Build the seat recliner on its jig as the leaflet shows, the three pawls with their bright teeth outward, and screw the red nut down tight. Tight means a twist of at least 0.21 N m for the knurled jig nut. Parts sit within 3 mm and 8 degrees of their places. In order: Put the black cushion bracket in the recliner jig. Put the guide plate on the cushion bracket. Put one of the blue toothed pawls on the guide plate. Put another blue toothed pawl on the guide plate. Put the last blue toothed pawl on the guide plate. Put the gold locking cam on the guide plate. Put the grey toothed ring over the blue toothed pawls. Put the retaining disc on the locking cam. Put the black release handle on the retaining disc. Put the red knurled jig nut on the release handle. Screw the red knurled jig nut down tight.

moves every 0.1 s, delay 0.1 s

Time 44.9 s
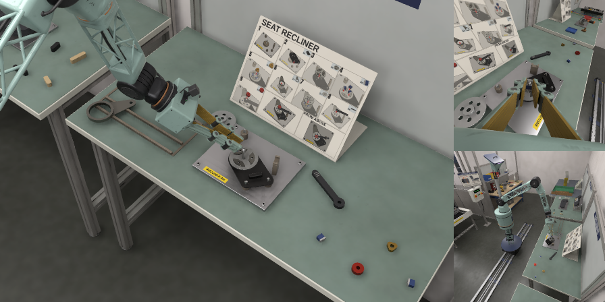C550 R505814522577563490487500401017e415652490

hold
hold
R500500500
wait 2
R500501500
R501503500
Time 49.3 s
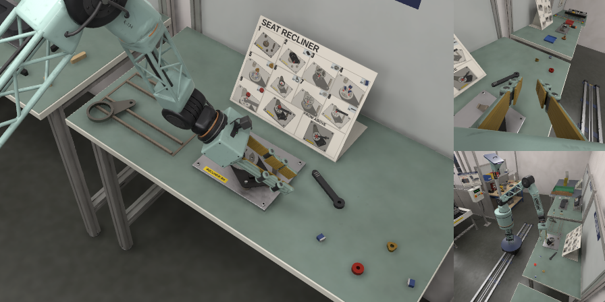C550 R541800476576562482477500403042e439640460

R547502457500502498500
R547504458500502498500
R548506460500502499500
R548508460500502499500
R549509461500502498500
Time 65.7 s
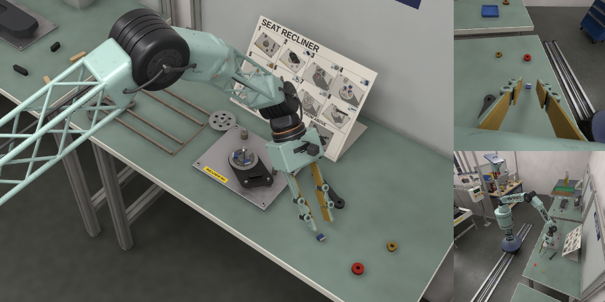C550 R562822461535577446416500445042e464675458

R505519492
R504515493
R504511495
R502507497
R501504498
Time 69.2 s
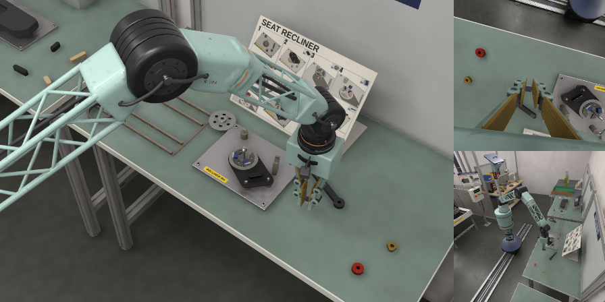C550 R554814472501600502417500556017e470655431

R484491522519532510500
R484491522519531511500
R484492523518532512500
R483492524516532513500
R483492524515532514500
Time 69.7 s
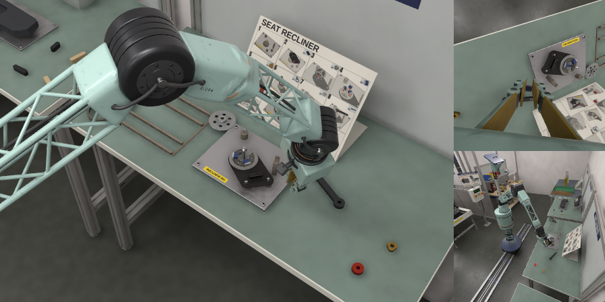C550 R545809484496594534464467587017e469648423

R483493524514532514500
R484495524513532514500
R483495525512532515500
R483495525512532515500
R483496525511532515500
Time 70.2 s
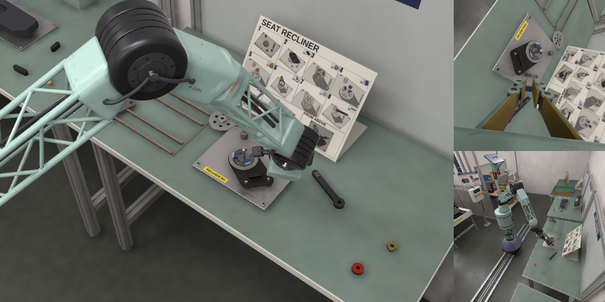C550 R536806497501584555526447581017e466644422

R483497524509532516500
R482498524508532517500
R483498523508532516500
R484499522507532515500
R485501521506532515500
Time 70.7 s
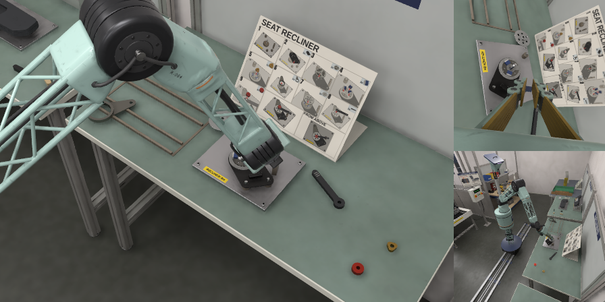C550 R527804510514576564579453539017e460639429

R485501521506532516500
R485501519506532515500
R487502517506533515500
R489503515506533514500
R491505513506531514500
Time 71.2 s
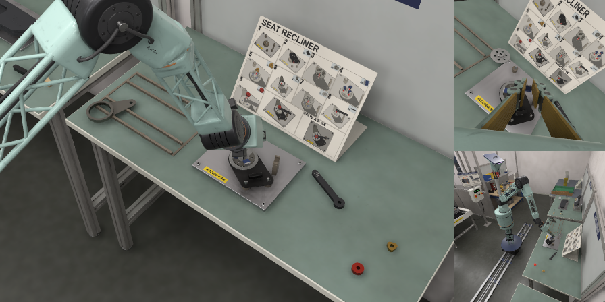C550 R519804520529575560596478481017e451636441

R492508510505527512500
R494511507504522509500
R497516504502513505500
R499519502501506502500
R500516500
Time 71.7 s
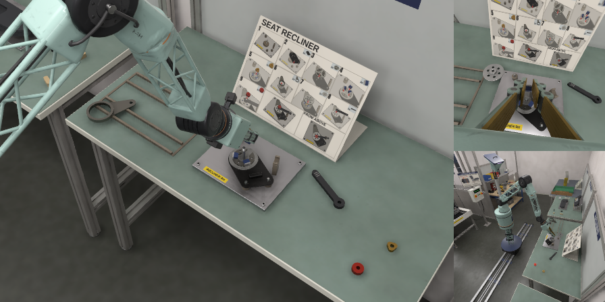C550 R516810525538577551581499441017e445637451

R500510500
hold
R500501500
hold
hold
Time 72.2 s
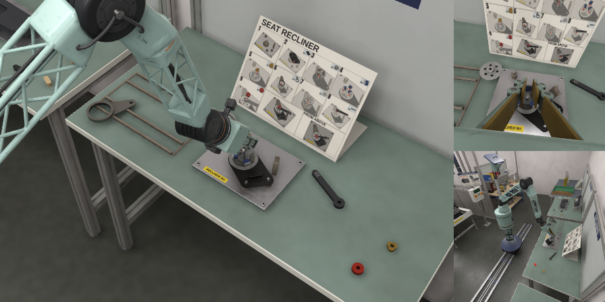C550 R516815525539577551580500440017e446641453

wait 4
R500501500
R500503500
R500505500
R500506500
R500506500
R500506500
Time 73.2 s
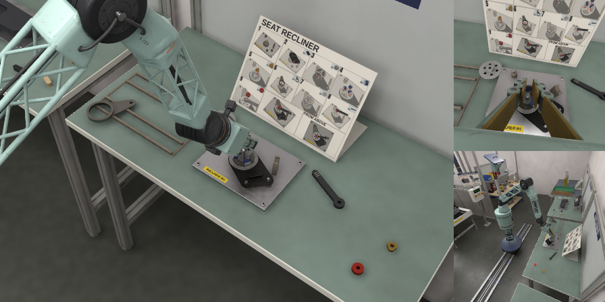C550 R516816525539577551580500440017e447643453

R500505500
R500505500
R500505500
R500505500
R500505500
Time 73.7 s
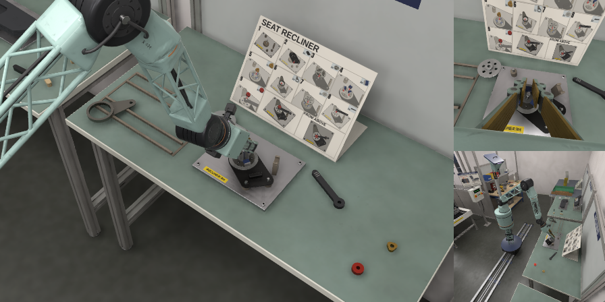C550 R516819525539577551580500440017e448645454

R500506500
R500506500
R500505500
R500504500
hold
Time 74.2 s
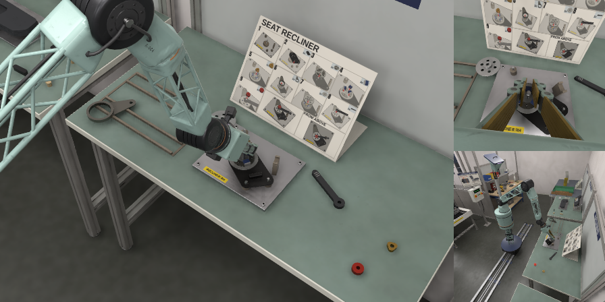C550 R516822525539577551580500440017e449647455

hold
R500500500500500500510
hold
hold
hold
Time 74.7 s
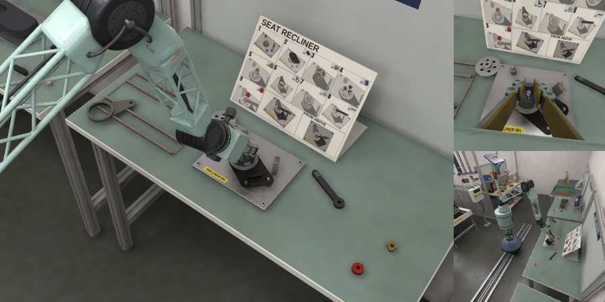C550 R516823525539576551580500440027e450648455

hold
R500500500
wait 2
R500494500
R500487500
R502476498
R506470494501501500521
R516467485502502499500
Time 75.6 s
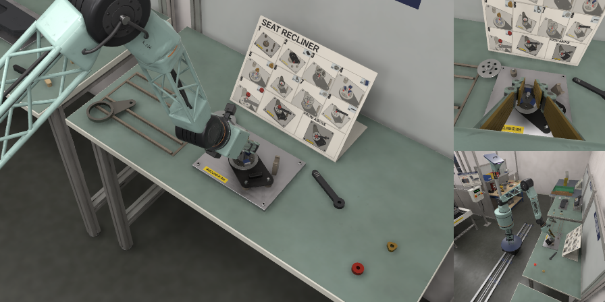C550 R516818525539576551580500440027e448644454

R525470476502502498500
R535476468502502498500
R540482463503502498500
R543487460503502498500
R544491459502502498500
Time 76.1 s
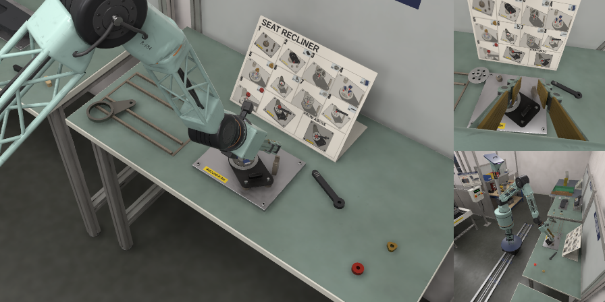C550 R530803512543573553577500437048e451635440

R544493459502502497500
R544495459502502497500
R544498459502502498500
R544500459502502498500
R544502459502502497500
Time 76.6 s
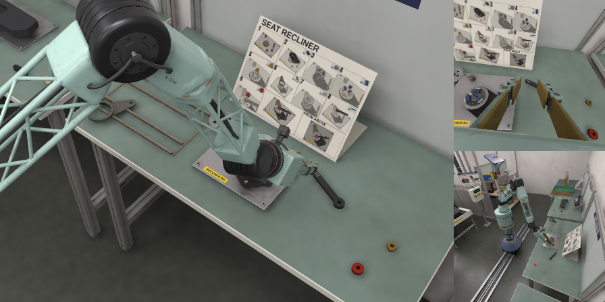C550 R553800490547570554576500435048e462637422

R544504459503503497500
R544505459
R544508458502503497500
R543510459502503497500
R542513460503503497500
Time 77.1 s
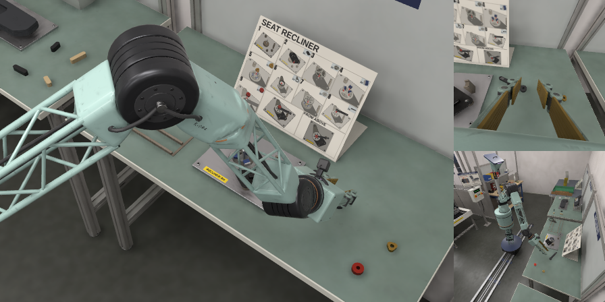C550 R577802469550566555574500432048e474646406

R542517461503503497500
R541521462503503497500
R537524465502503496500
R532527470502503496500
R522523479502503496500
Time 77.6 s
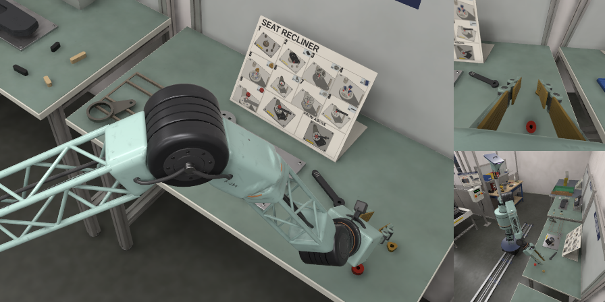C550 R598812448554562556571501430048e486662391

R514517488
R505508495501502498500
hold
hold
R500499501
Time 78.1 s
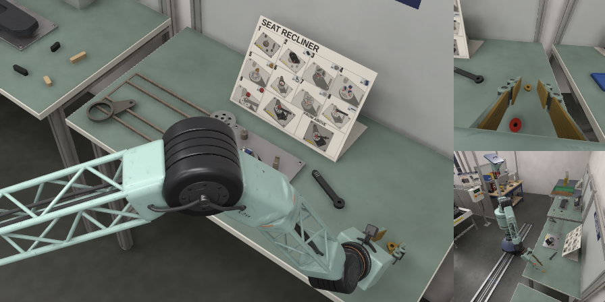C550 R605820442557559557570501429048e490672386

hold
hold
hold
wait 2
R501503502
R503507504500501500500
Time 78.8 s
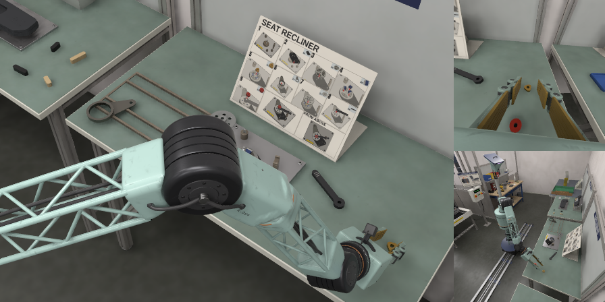C550 R605819442558559556569500428048e490672387

R506513507500502500500
R508517510500503500500
R508520510500503500500
R508519509500503499500
R507515506
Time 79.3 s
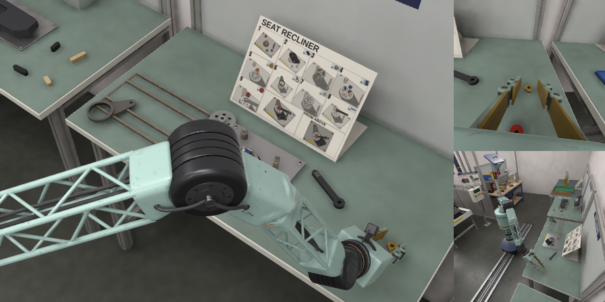C550 R608826446559559555567501426048e492678391

R505512505
R504507504
R502504502499501500500
R501502501
hold
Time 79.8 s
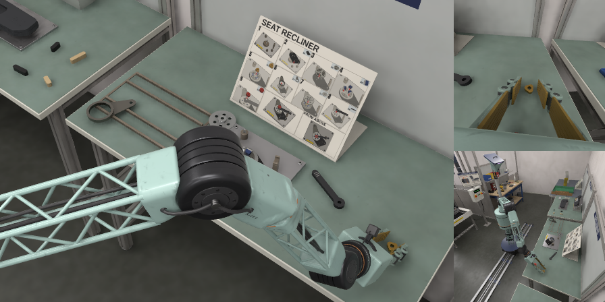C550 R611832449560559553566500425048e494684393

hold
hold
R500500500500500500466
hold
hold
hold
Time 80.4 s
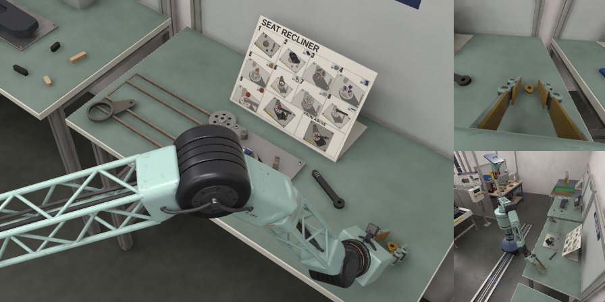C550 R611832449561559553566500425044e493684394

hold
hold
hold
hold
R500496500
R499490501
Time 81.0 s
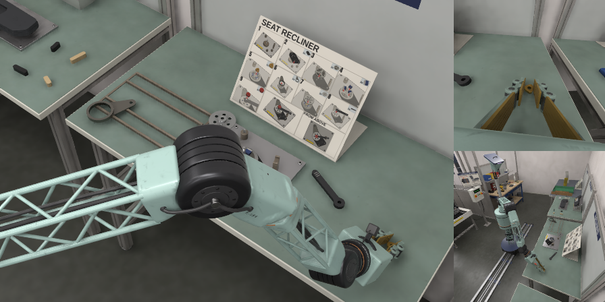C550 R611832449561559553566500425024e493684394

R493480505500498500500
R486473510500495500500
R476470518500492500500
R466471525500489501500
R459474530500488501500
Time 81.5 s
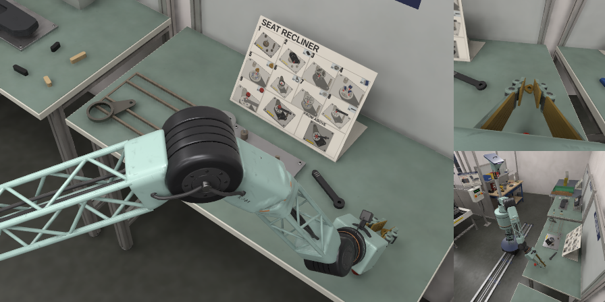C550 R603820454558559557571499429024e490674394

R456478532501488502500
R454483533501489502500
R453486534501489501500
R453487534501490501500
R452489535501490502500
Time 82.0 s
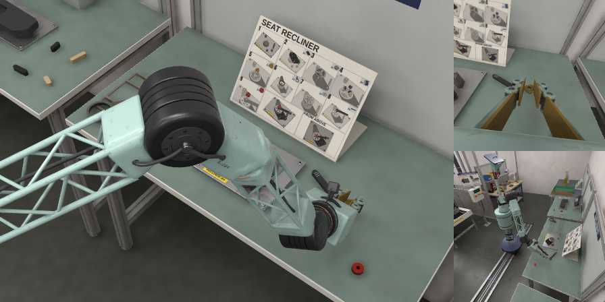C550 R580810470547559566582499442024e482659401

R452491535500490502500
R452491535500490501500
R452492535500490501500
R452494535501490501500
R452496535501490501500
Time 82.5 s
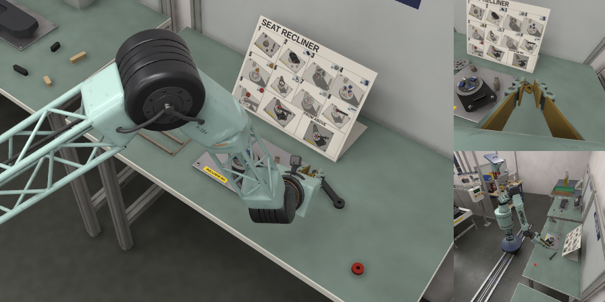C550 R555805488537559571589499455024e474650411

R452496535501490501500
R451497535500490502500
R451499535500489502500
R451501535501488501500
R453503534501487501500
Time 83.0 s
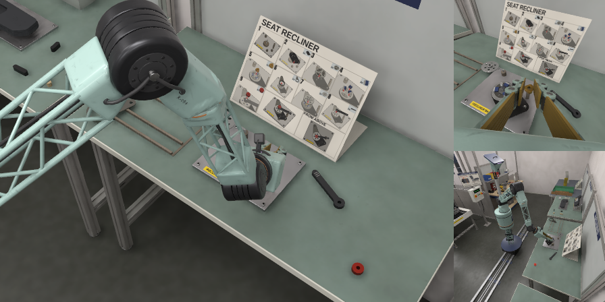C550 R530804506525560576595499469024e467644422

R458506530501487501500
R466510524501488501500
R478510515501491501500
R489509507
hold
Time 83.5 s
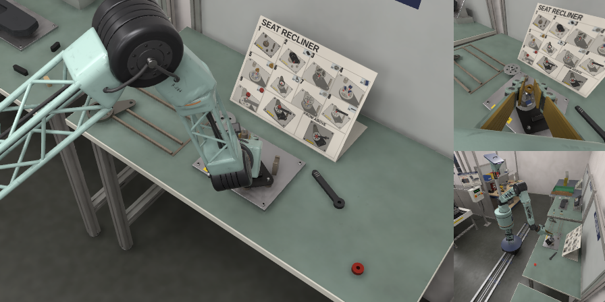C550 R512807518512559580599499486024e464646431

R499502501
R499499500500499500500
hold
R500500500
hold
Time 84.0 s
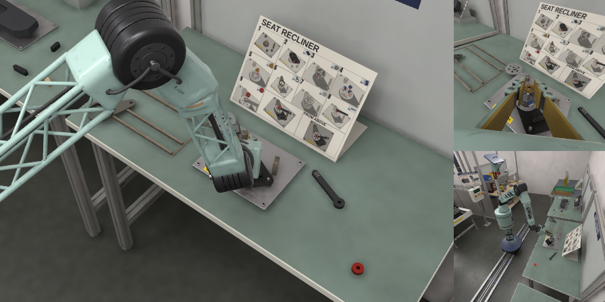C550 R512808518510559580599500488024e465648432

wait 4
R500501500
R500503500
R500505500
R500505500
R500505500
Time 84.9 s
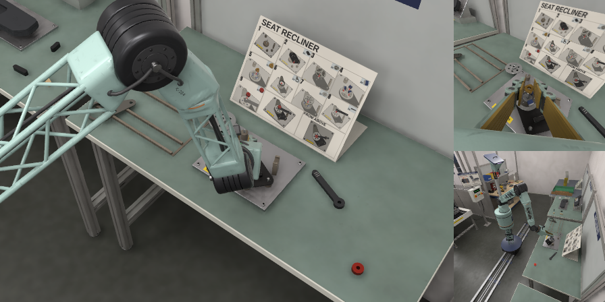C550 R512810518510559580599500488024e465649432

R500505500499500500500
R500505500
R500505500
R500505500
R500505500
